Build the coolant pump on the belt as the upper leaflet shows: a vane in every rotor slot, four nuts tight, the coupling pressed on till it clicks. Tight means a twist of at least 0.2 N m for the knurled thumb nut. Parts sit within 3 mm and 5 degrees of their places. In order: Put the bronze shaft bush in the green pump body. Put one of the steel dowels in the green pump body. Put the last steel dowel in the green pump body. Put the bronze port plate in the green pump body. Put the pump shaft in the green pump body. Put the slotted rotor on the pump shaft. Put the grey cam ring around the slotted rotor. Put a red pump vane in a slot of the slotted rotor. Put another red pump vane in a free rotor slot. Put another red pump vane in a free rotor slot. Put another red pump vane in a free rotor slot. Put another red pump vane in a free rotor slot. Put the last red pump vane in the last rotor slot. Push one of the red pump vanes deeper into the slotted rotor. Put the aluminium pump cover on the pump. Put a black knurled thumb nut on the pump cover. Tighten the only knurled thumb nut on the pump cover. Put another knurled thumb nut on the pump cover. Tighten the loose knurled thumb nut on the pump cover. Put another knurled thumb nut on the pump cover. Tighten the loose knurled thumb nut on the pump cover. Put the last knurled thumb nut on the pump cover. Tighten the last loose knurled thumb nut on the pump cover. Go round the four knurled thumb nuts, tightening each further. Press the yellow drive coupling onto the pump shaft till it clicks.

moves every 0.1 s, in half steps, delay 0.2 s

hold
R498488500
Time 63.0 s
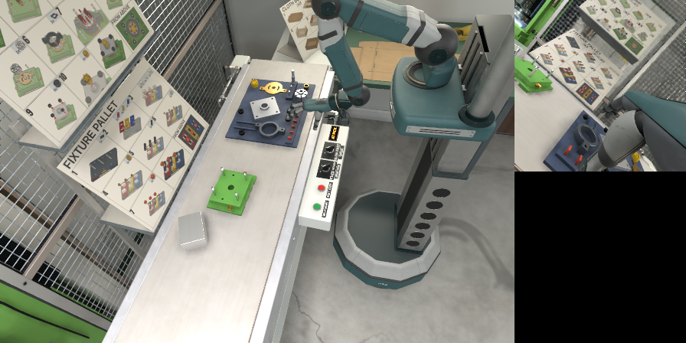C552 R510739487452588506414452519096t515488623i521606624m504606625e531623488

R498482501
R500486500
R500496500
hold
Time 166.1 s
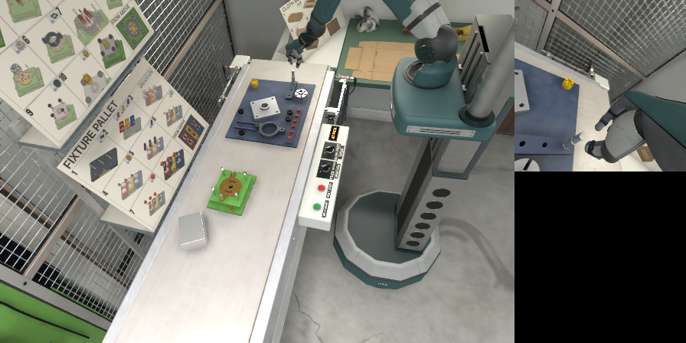C552 R507737577500600500432500573011t515528625i515565625m506543574e561609525

R497528497
R498522500
R498512500
R500506498
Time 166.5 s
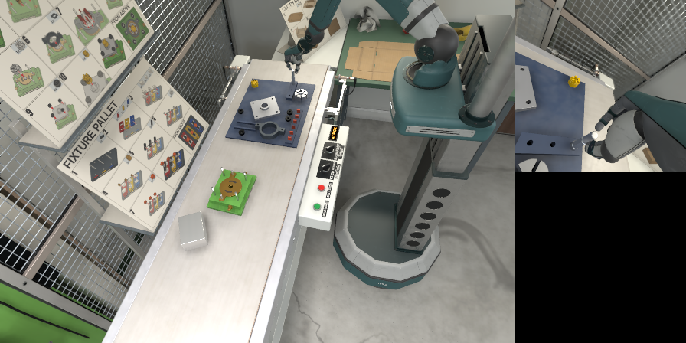C552 R506744576500600500431500572011t515528625i515565625m506543574e558613527

hold
hold
Rt500507500i500496501
hold
Rt500507500i500494500
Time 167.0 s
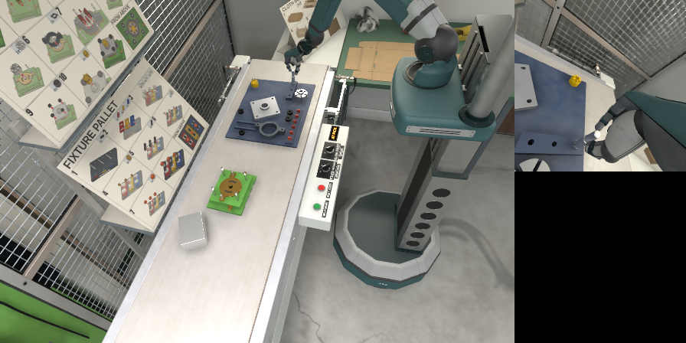C552 R506745576500600500431500572011t515528625i515565625m506543574e557615527

Rt500506500i501492500
Rt500505500i501492500
Rt501504498i501495498
Rt501510496i502491495m500500498
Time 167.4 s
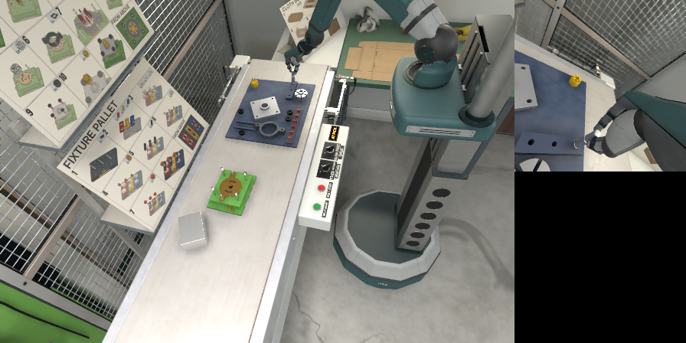C552 R506745576500600500431500572002t515535625i515559627m506543574e557614527

Rt502515494i503486493m500500497
Rt501516494m500500497
Rt501514495m500500497
Rm500500497
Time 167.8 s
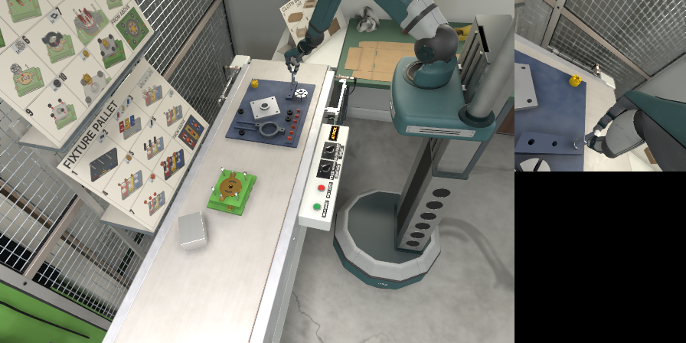C552 R506745576500600500431500572000t515536624i516558625m506544572e557615527

Rt502514496m500500497
Rm500500497
R500494500
R500474500t503514495m500500497
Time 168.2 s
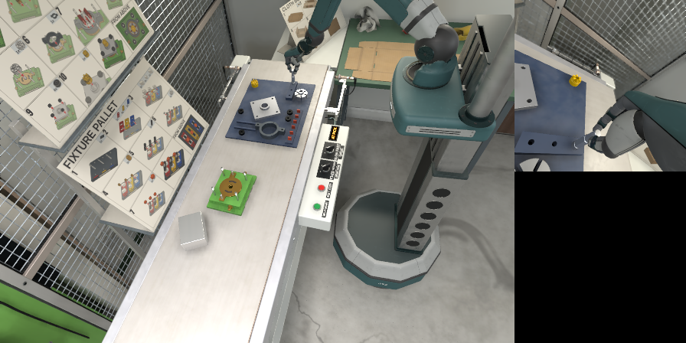C552 R506745576500600500431500572000t515536624i517558625m506544569e557615527

R499452496500500500500
R488436473500494500500m500500497
R474430445500488500500
R464432424500484500500
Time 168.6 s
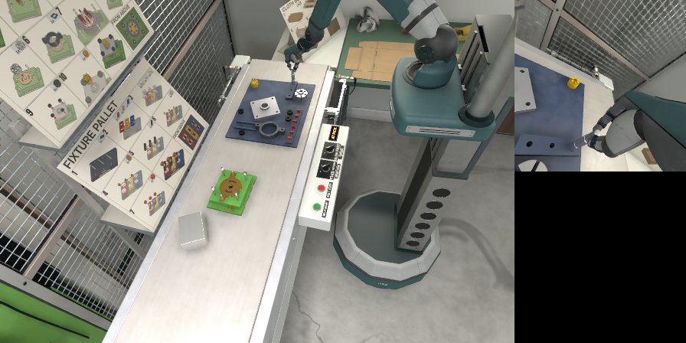C552 R506738575500600500431500572000t515536624i517558625m507544565e559608523

R459438412500482500500m500501499
R456446406498480500500
R453454401498478500500
R450468396498476500500
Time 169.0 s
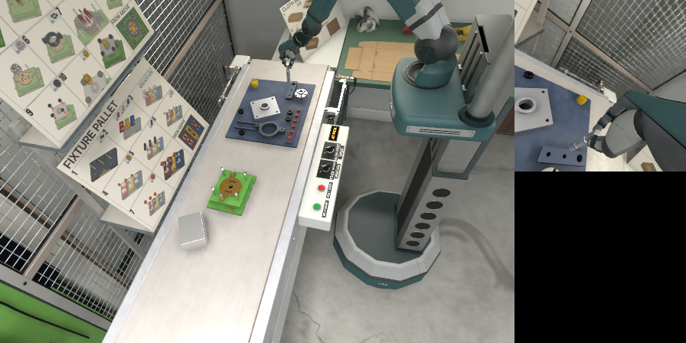C552 R499726562500600501424499565000t515536624i517558625m507544564e560600515

R449480392500476500500
R448490389498476500500
R448496389498476500500
R448500389500476500500
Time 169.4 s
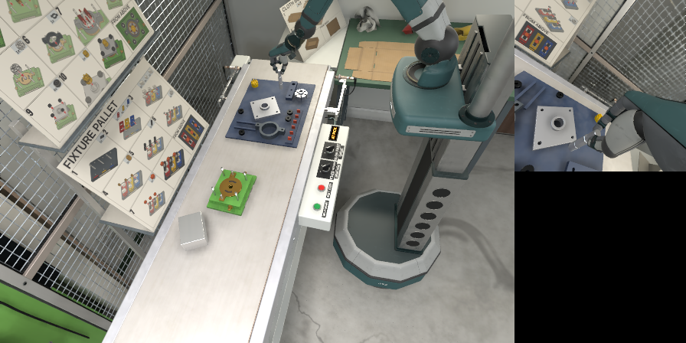C552 R489719539500600501413500550000t515536624i517558625m507545563e558594501

R448500387500474500500
R448500387500476500500
R450500388500476502500
R450500388500476502500
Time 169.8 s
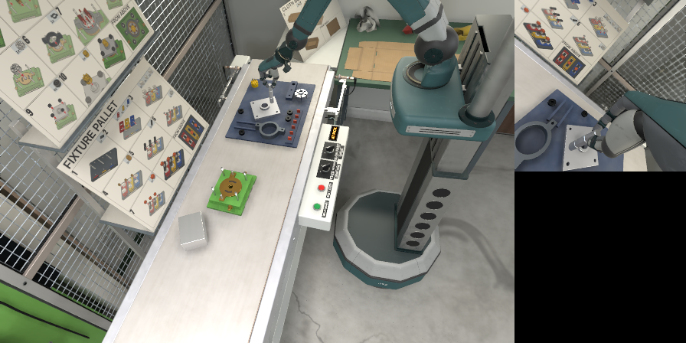C552 R479719517501600501406500533000t515536624i517558625m507545563e554594492

R448498387498476500500
R450498388498478500500
R450500390500478500500
R450500388500478502500t504514495
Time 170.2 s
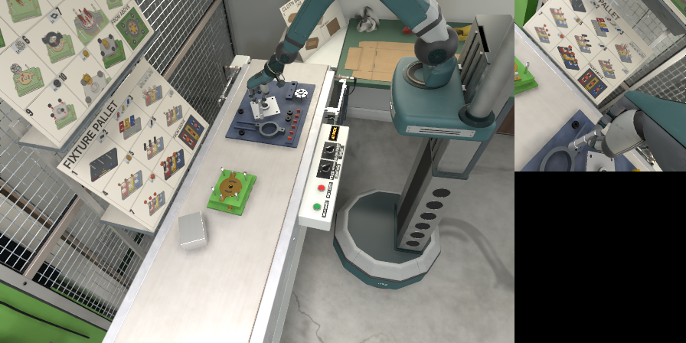C552 R470719497500600500402500519000t515536624i517558625m507545563e550596485

R450498388500478502500
R452500388500480500500
R452500390498480500500
R452502390498482501500
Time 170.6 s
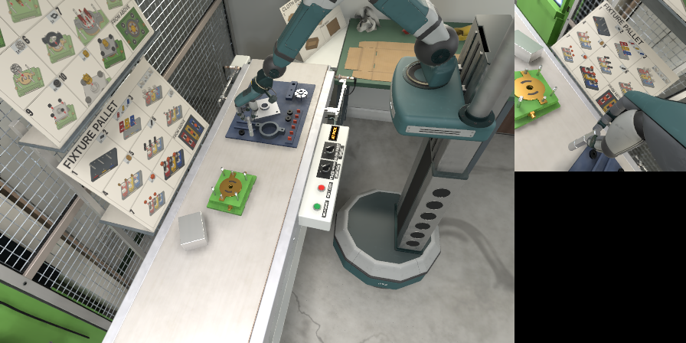C552 R458719472500600501400500501000t517536624i517558625m507545563e544601474

R452504390500482502500
R454508391500482502500
R453514393500484502500
R458530400500486500500
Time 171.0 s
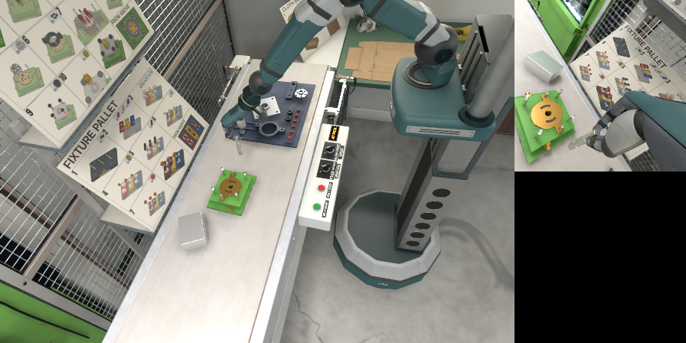C552 R448720450500600500401500487000t517536624i517558625m507545563e539608464

R464548416500488500500
R479560448500492502500
R492558480
R500536498
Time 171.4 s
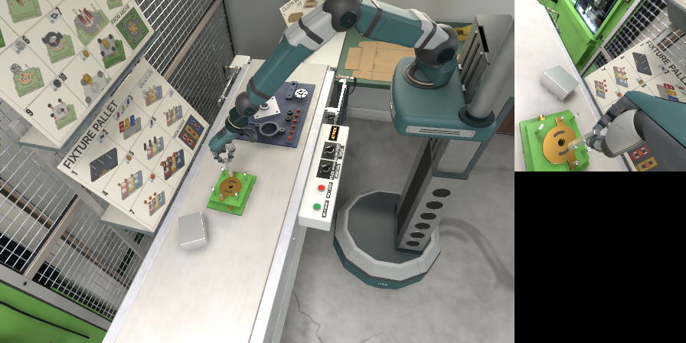C552 R441726433501600501402501478000t517536624i517558625m507545563e534617457

hold
Rt501514495
R500500500
R500502502
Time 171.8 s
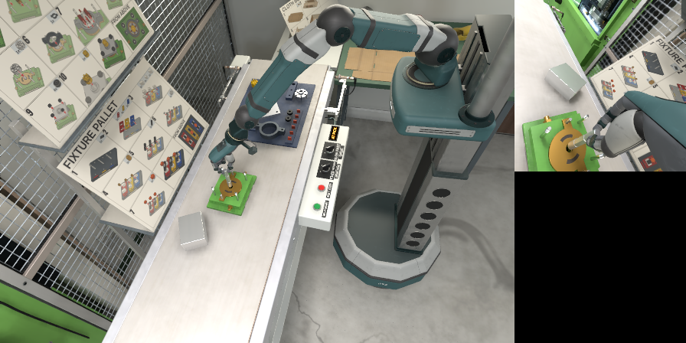C552 R440734430500600500403500477000t517536624i517558625m507545563e532623456

R497508505
R494514507500502500500
R495514505
R498510501
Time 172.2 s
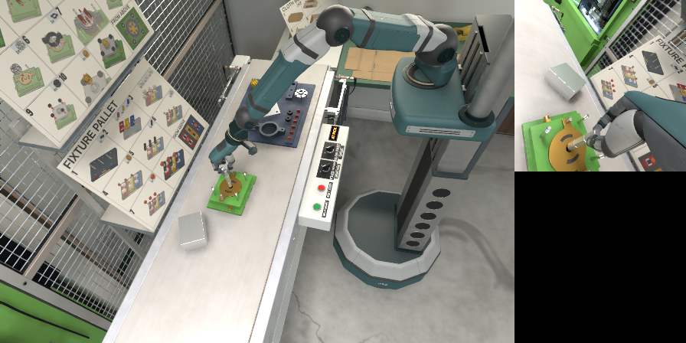C552 R439735431500600500403500477000t517536624i517558625m507545563e531625456

R502506500
R502506500
hold
hold
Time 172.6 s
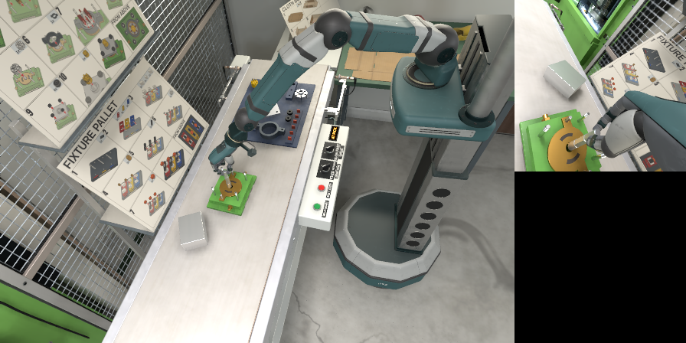C552 R439737431500600500403500478000t517536624i517558625m507545563e530626456

hold
hold
R500502500
hold
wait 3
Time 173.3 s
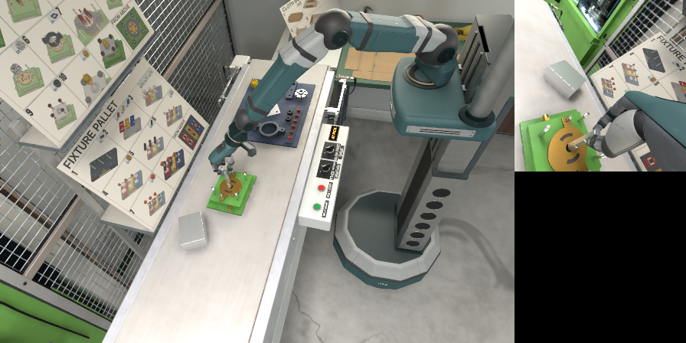C552 R439737431500600500403500478000t517536624i517558625m507545563e530626456

R501502502
hold
R504502501
hold
hold
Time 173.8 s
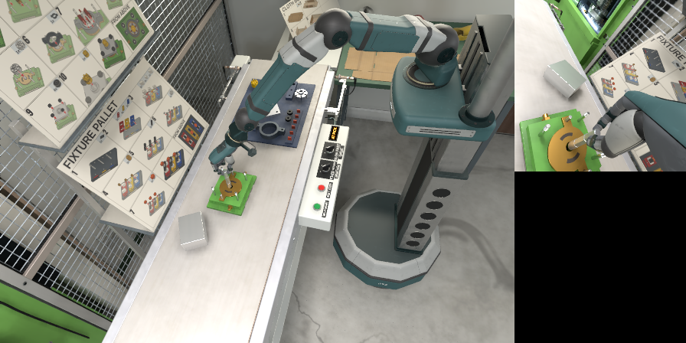C552 R439737431500600500403500478000t517536624i517558625m507545563e531626456

R498504500
hold
hold
hold
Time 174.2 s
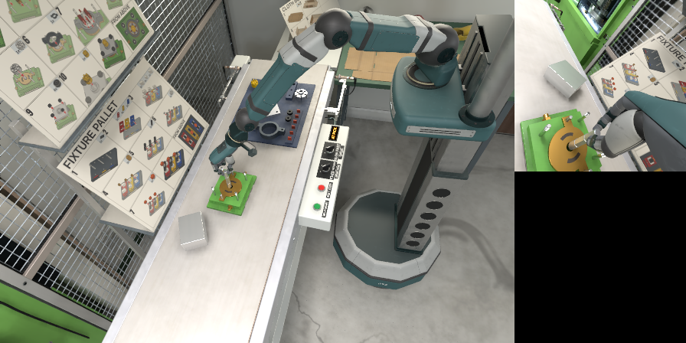C552 R439737431500600500403500478000t517536624i517558625m507545563e531626456

R500490502
R500478502
R500478500
R500488500
hold
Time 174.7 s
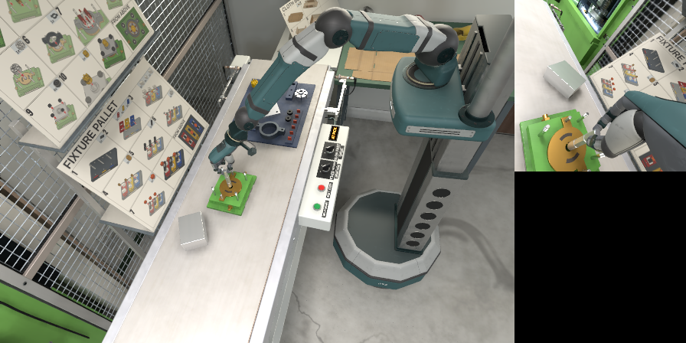C552 R439735431500600500403500478000t517536624i517558625m507545563e531624456

hold
R500508500
R502516499
R502516499
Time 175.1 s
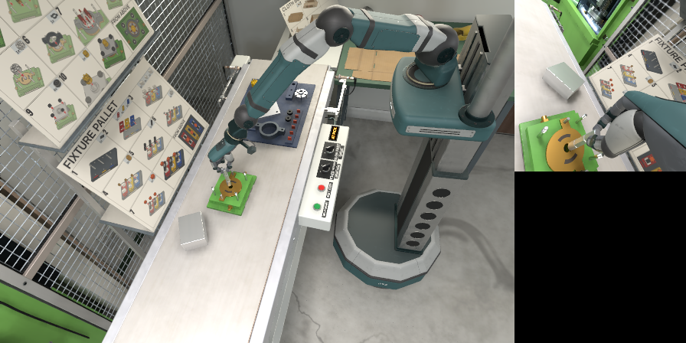C552 R439734431500600500403500478000t517536624i517558625m507545563e531624456

R500510500t500514495
R500508500
R502506500
hold
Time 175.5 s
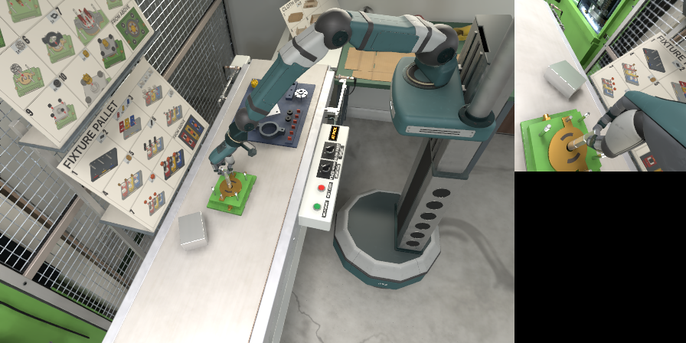C552 R439737431500600500403500478000t516536624i517558625m507545563e530626456

R500500500
hold
hold
R502502499
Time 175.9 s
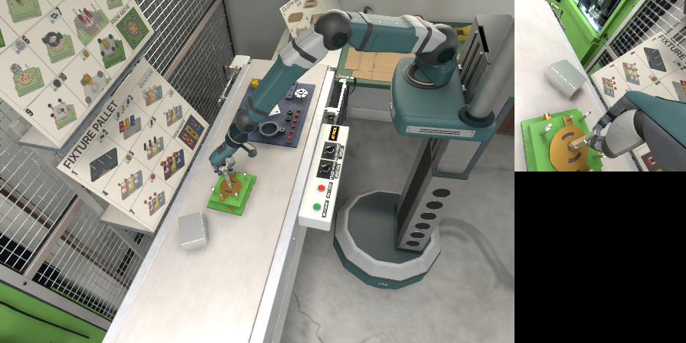C552 R439738431500600500403500478000t515536624i517558625m507545563e530627456

R503504497
R503506497
R500504498500500500500
R500502500
hold
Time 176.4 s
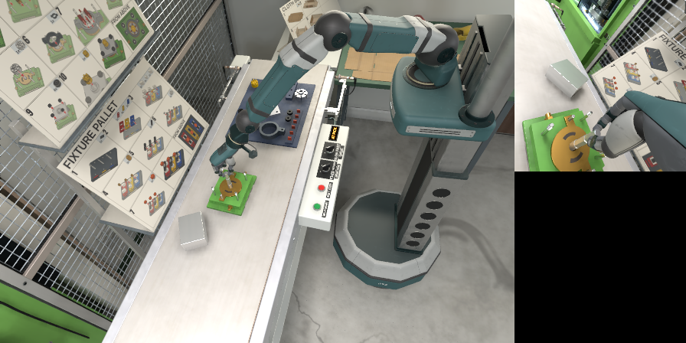C552 R439739430500600500403500477000t515536624i517558625m507545563e530627456

hold
R500506500
R500512500t503514495
R500514500
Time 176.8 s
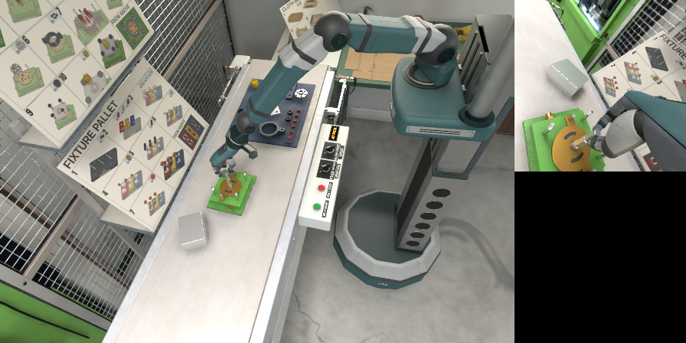C552 R439740430500600500403500477000t515536624i517558625m507545563e530628456

R500512500
R502512500
R502512500
R500508500
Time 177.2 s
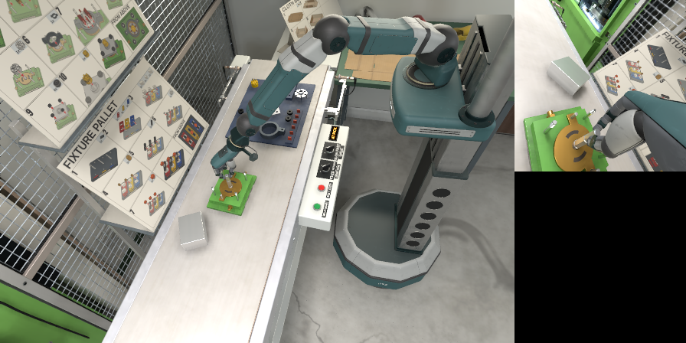C552 R439743430500600500403500477000t516536624i517558625m507545563e529630455

hold
hold
hold
Rt501507498i501493498
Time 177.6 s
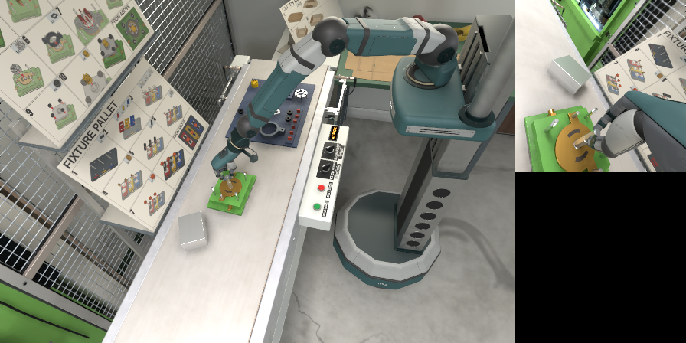C552 R439744430500600500403500477000t516536624i517558625m507545563e529631455

Rt500501500i500499500
Rt500498500i500502500
Rt500496500i499504500
Rt500489500i499510500m500500502
Rt500486500i499513500m500499505
Rt499490500i499509500m500499504
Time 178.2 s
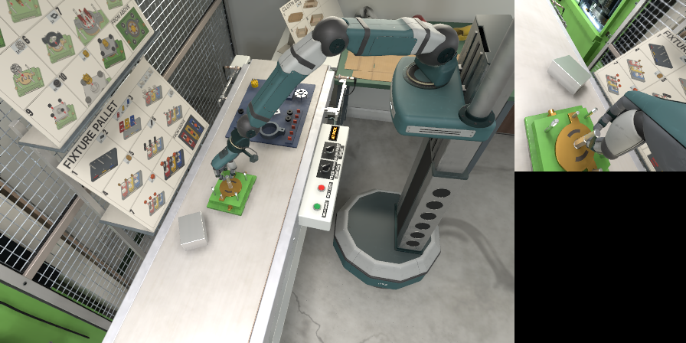C552 R439744430500600500403500477008t516531624i516563626m507545563e529631455

Rm500499507
Rm500500506
Rm500500506
Rm500500502
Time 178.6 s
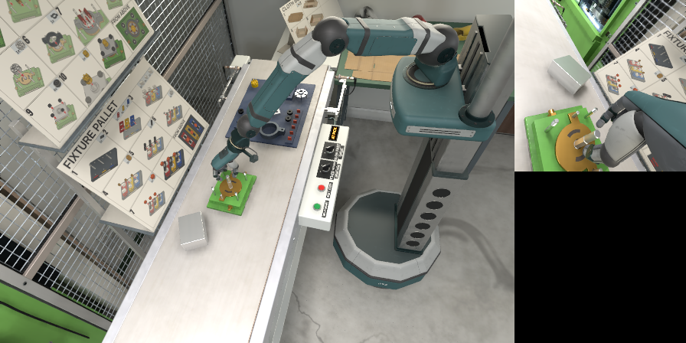C552 R439744430500600500403500477021t515521624i515572626m507543571e529631455

Rm500500502
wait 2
R500494502
R500482502
R503462505
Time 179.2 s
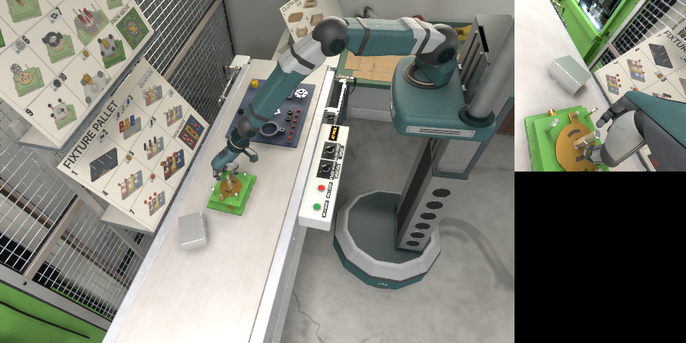C552 R439744430500600500403500477022t515521624i515572626m507543574e529631455

R508442510500502500500
R521444534500506500500
R540466567498512500500
R556488593498518500500
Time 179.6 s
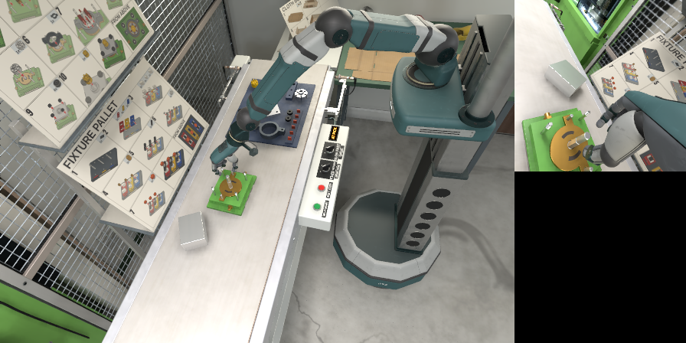C552 R441734433500600500402500479022t515521624i515572626m507543574e532622457

R560496602498520500500
R562500603499520498500
R562502603499522498500
R560500604499522498500
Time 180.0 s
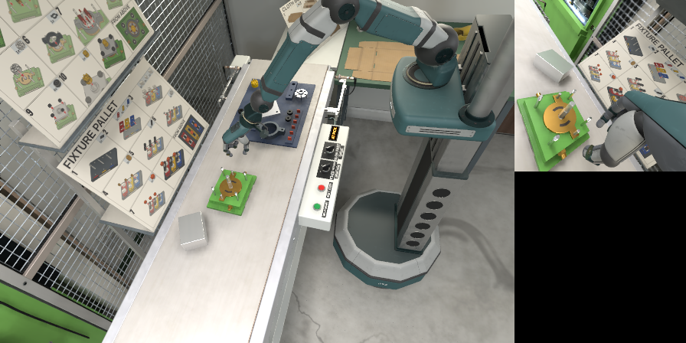C552 R453732453500600498400499492022t515521624i515572626m507543574e537611466

R560500604498524500500
R562500605498524500500
R562500605498524500500
R562500605498526500500
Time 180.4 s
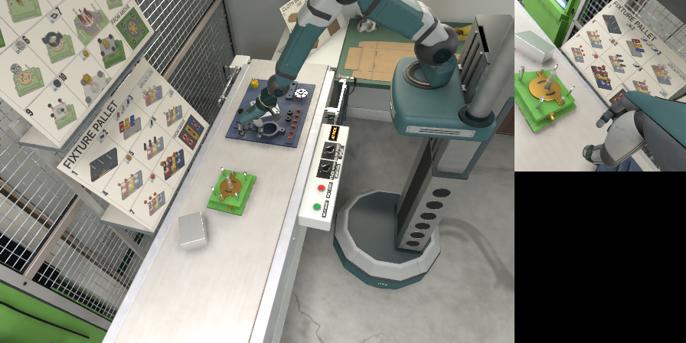C552 R466732474499600496400500509022t515521624i515572626m507543574e541605476

R561500607498528500500
R561500607498528500500
R561502607498528500500
R563502607498528500500
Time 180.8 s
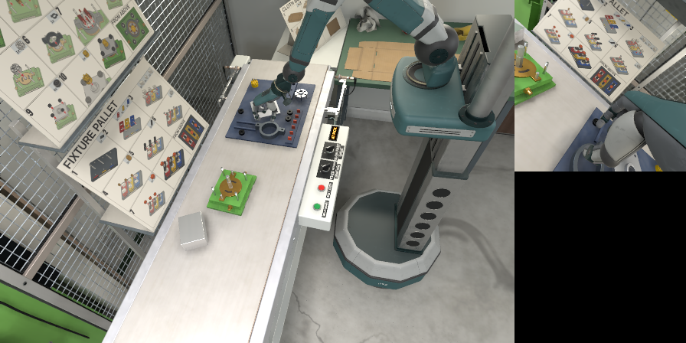C552 R478732494498600494404500528022t515521624i515572626m507543574e546600486

R563500607498530500500
R563500607498530500500
R564500605498530500500
R564504605500530502500
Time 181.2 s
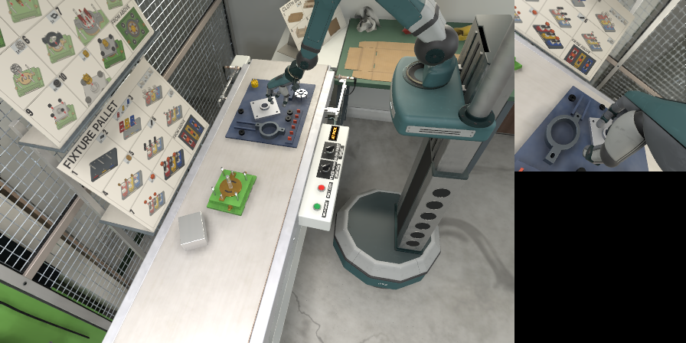C552 R491732515496600492412500547022t515521624i515572626m507543574e551598496

R564514605500532502500
R562526603498530501500
R561538600498530500500
R560548596500528500500
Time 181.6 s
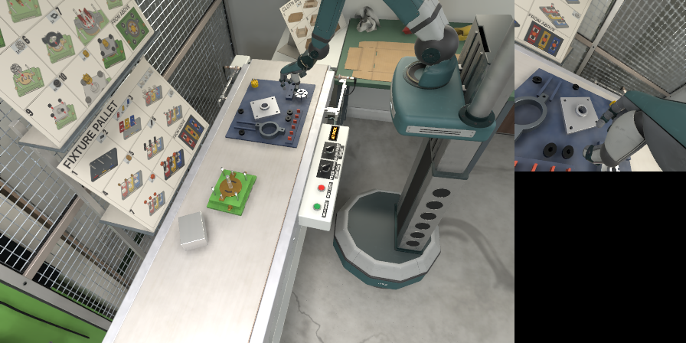C552 R503735536493599492425500566022t515521624i515572626m507543574e555600508

R556556593500526502500
R551554582500524502500
R542546567500520502500
R529530544500512500500
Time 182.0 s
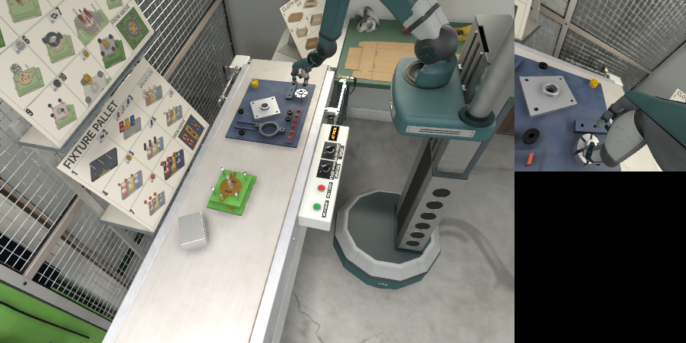C552 R514745554491599492439501579022t515521624i515572626m507543574e557608521

R515514522
hold
R501500502502500500500
hold
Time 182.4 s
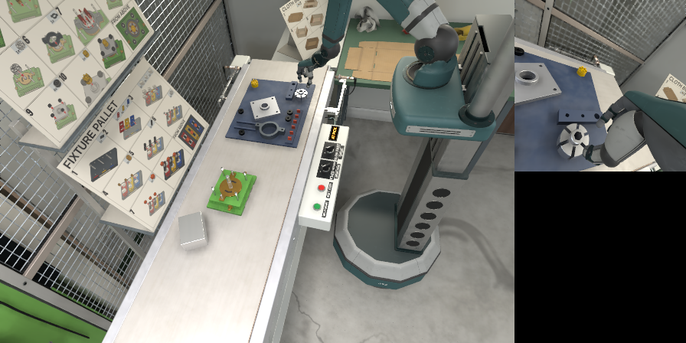C552 R518749559490599492443501582022t515521624i515572626m507543574e558612526

hold
R488508491500498500500
R477516482500494500500
R477530484
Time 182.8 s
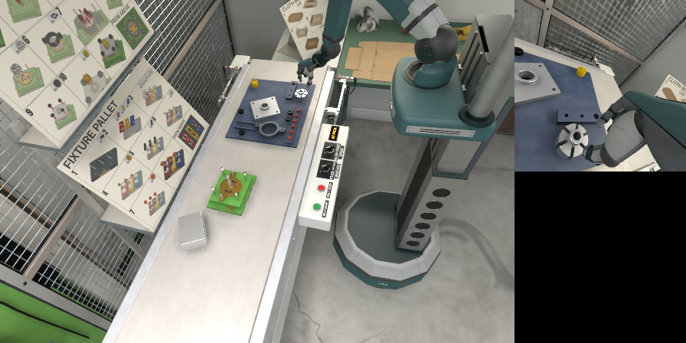C552 R517750559490599493442500582022t515521624i515572626m507543574e557613525

R486536491500498500500
R495534497
R499526498
R500514498
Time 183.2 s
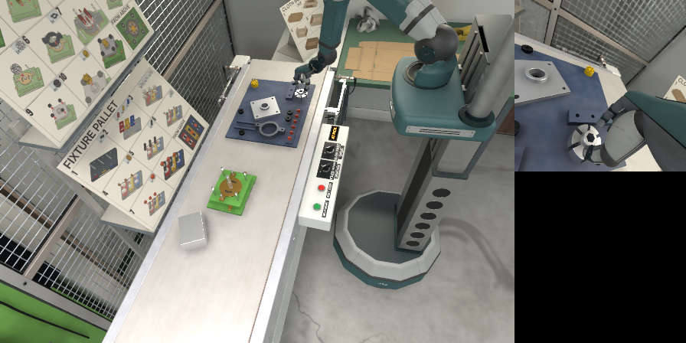C552 R514756557490599492440500580022t515521624i515572626m507543574e553619526

R500506500500500500500
hold
R500500500
Rt500505500i500494500
hold
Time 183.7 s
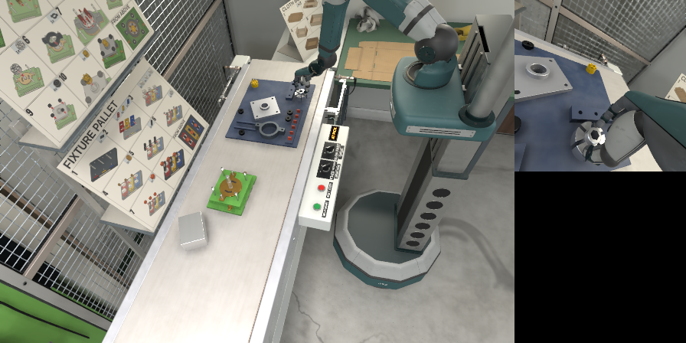C552 R514758556490599492440500580022t515521624i515572626m507543574e552620527

Rt500505500i500493500
Rt500504500i500493500
Rt500504500i500493500
Rt500504500i501493499
